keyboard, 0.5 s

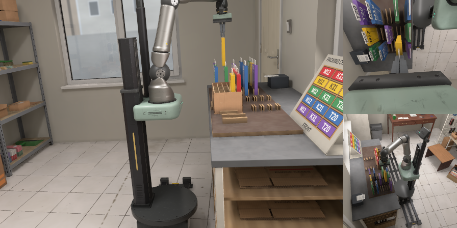R 312 28 1917, 0 100 0, -99 0 10, 1. Base. Camera 1251, -2 25 97, 100 7 0

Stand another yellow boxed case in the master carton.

> a14 r70 s95 x1
